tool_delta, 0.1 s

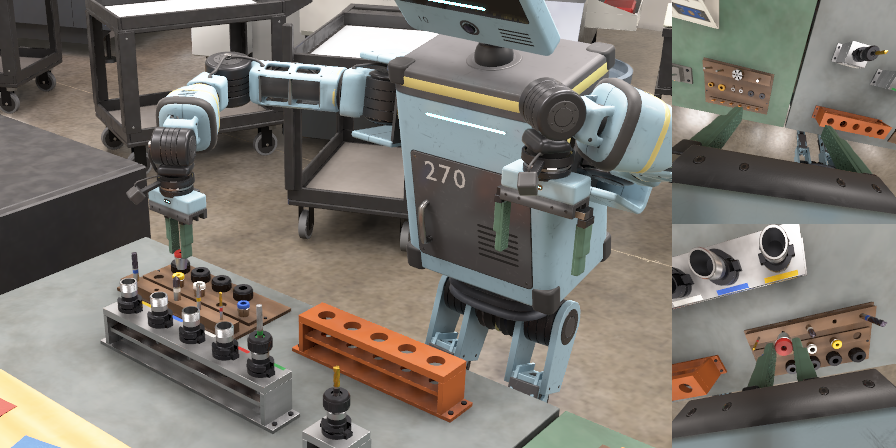R -293 851 1825, 0 100 1, -76 -1 65, 24. L 284 619 1320, 0 100 0, -76 0 65, 110. Base. Camera 1021, 0 40 92, 100 0 0

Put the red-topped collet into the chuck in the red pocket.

R525451491500500500476 L500500500 B500500500
